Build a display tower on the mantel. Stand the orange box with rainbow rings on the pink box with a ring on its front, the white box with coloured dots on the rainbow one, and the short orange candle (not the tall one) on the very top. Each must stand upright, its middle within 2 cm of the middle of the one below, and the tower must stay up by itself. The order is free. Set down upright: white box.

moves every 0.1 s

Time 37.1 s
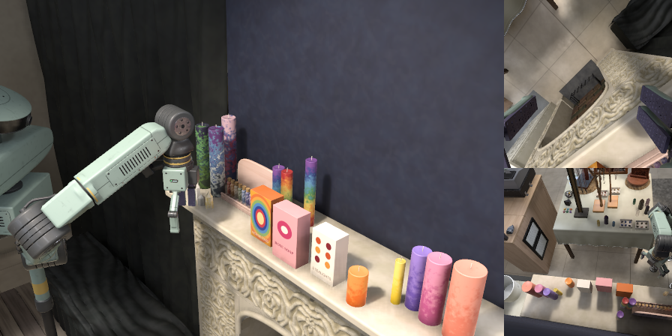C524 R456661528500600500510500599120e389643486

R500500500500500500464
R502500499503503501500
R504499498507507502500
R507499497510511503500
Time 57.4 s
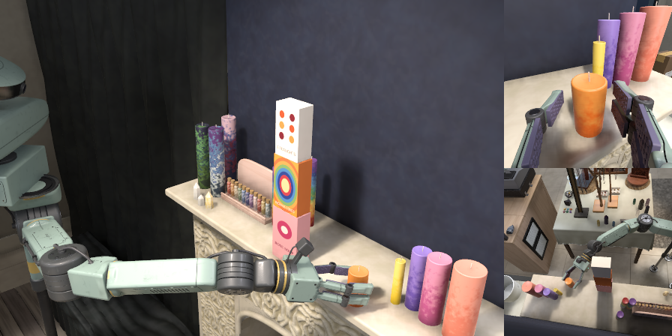C524 R551662466596521517518500402064e404662475

R512502502
hold
hold
hold
hold
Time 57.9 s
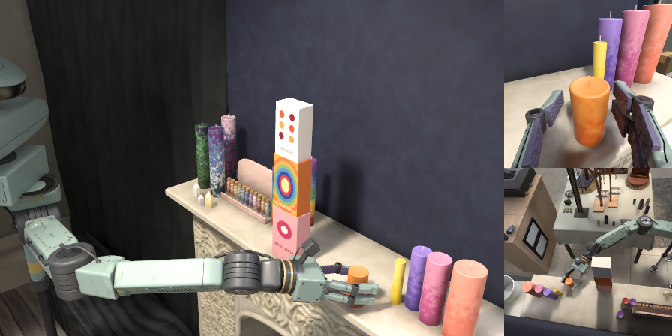C524 R553662466596521517517500401064e407662477

hold
hold
R500500499
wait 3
R500500500500500500470
hold
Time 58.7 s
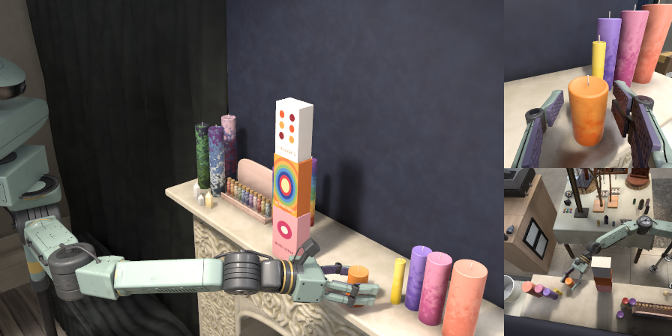C524 R553662466596521517517500401064e407662477

hold
hold
hold
hold
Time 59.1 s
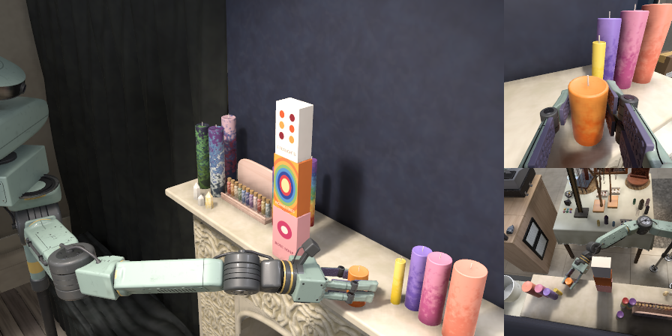C524 R553662466596521517517500401038e407662477

hold
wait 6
R500500501
hold
hold
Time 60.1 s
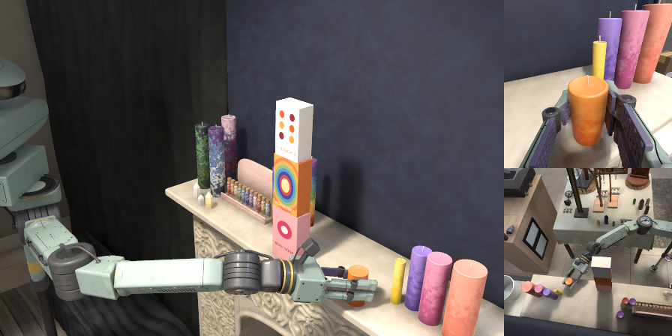C524 R553662466596521517517500401038e407662477

hold
R500489501
R500476503
R499461506
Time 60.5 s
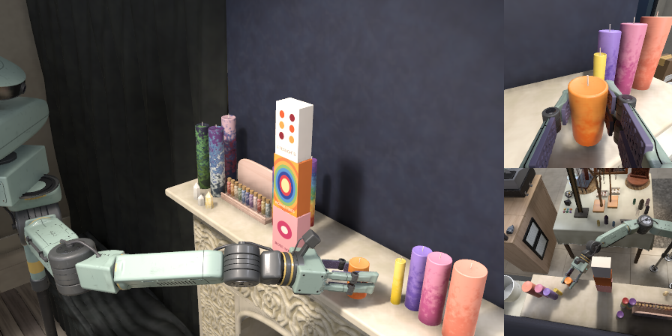C524 R553658466596521517517500402038e407660478

R498453509500501500500
R497448511500504500500
R496447510500506500500
R494447509500508500500
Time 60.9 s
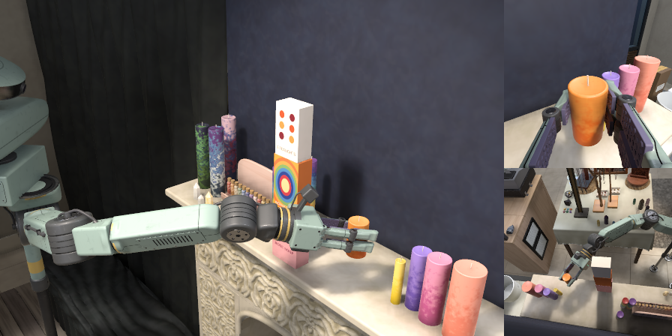C524 R552634471597521511511500401038e407645482

R493449509500509500500
R491447510500509500500e491461518
R488448509500508500500e493471515
R486449508500507500500e494479512
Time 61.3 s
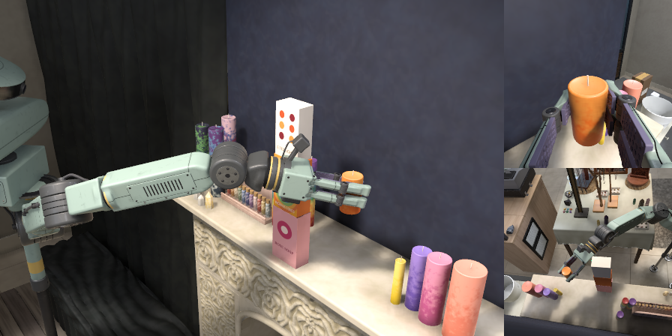C524 R547612475598521499499500400038e403630489

R484451507500505500500e496485509
R481451507e498491506
R478450508500499500500e499495504
R475453508500496500500e502498502
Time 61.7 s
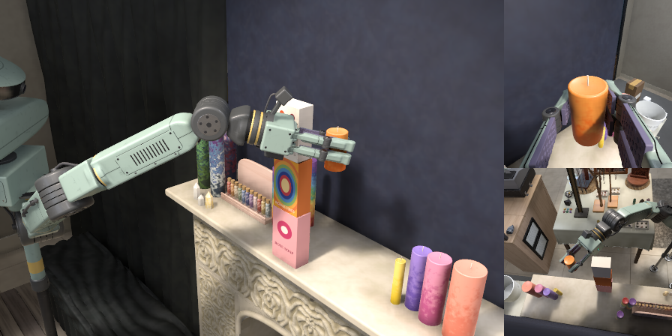C524 R539591478598521497497500400038e402625492

R473455509500493499500e504499503
R472457511500492499500e506499506
R471458514500491500500e507496510
R476466517500492500500e507494510
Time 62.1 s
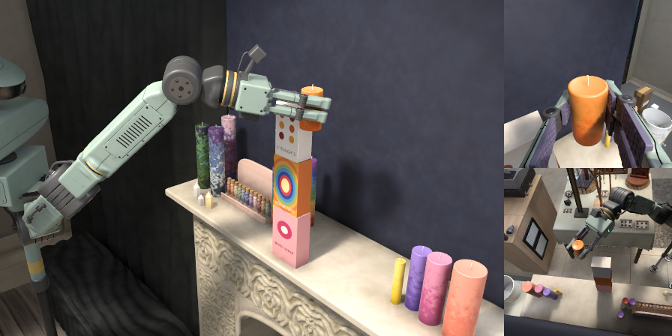C524 R528575482598521507507500400038e404624495

R481474519500493500500e505495509
R491487513e503498506
R497495505
hold
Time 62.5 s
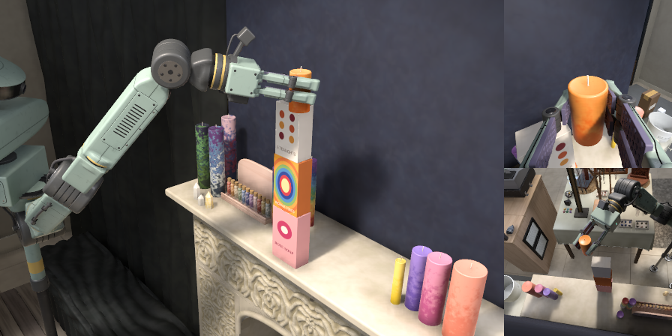C524 R523568488597521513513500401038e406622497

hold
R499497511499499500500
R499494521499498500500e505501503
R500493530499497500500e509505504
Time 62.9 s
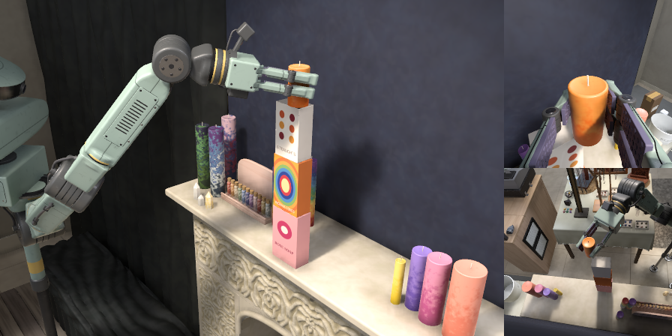C524 R523566493597521514515499401038e406622498

R501497532500497500500e509506502
R499501526500498500500e503506497
R496503518500498500500e501508494
R496505509e502510493
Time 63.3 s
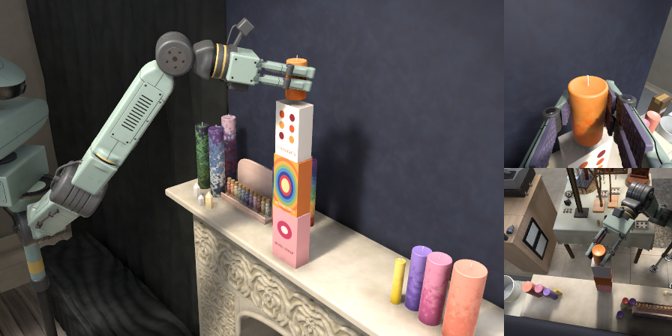C524 R522566503596521517517499402038e408625497

R499508503e503511493
R501508500
R500506500
hold
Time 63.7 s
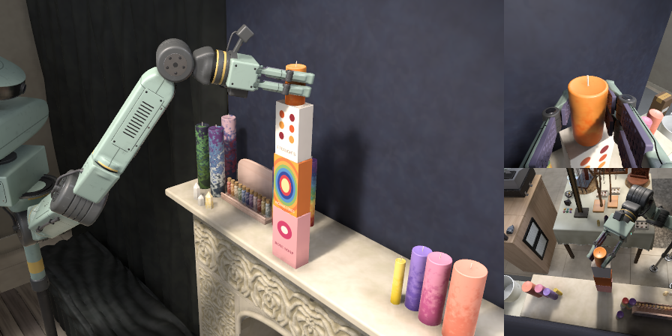C524 R522569503596521517518499402038e409629494

R500501500
hold
hold
hold
R500501500500500500518
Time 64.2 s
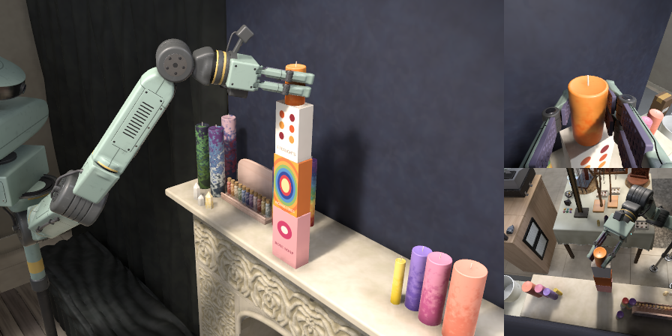C524 R522570503596521518518499402038e409629494

hold
hold
hold
hold
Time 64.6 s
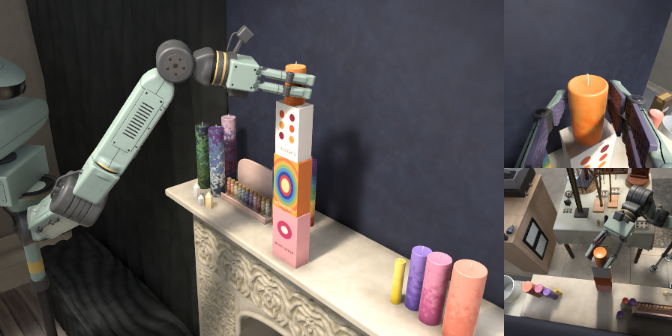C524 R522570503596521518518499402056e409629494

hold
hold
hold
R483496497
R465492493
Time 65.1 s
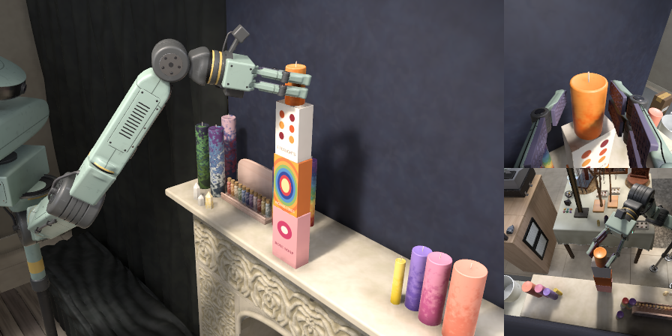C524 R518569503596521517518499402056e407629492

R450488489
R447488489
R452490491
R461492493
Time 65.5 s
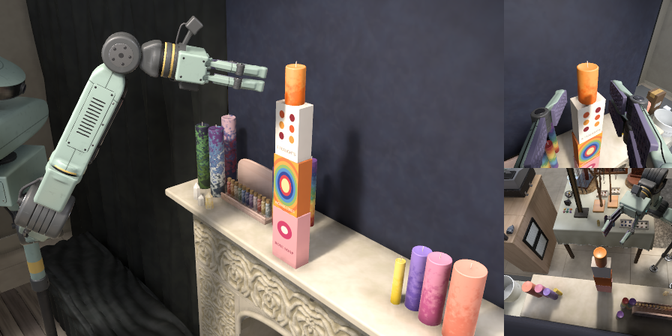C524 R497564499596521517518499402056e395630483

R477495496
R492498499
hold
hold
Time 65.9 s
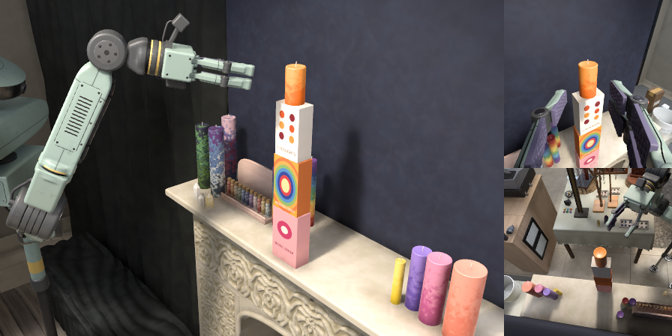C524 R493563498596521517518499402056e391630482

hold
hold
hold
hold
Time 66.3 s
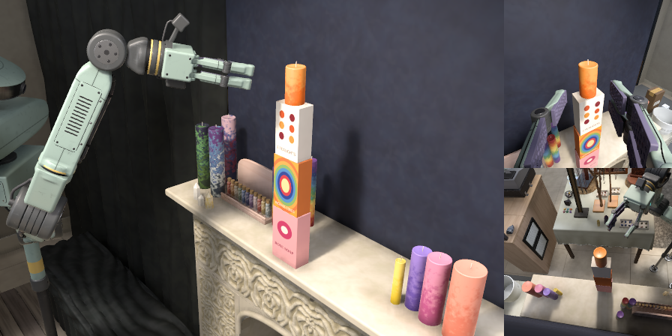C524 R493563498596521518518499402056e391630482

hold
hold
hold
hold
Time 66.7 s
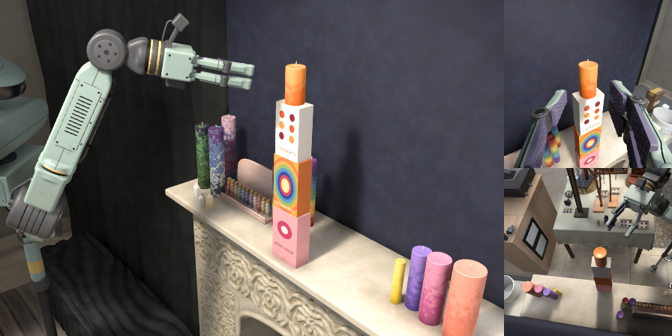C524 R493563498596521518518499402056e391630482

done
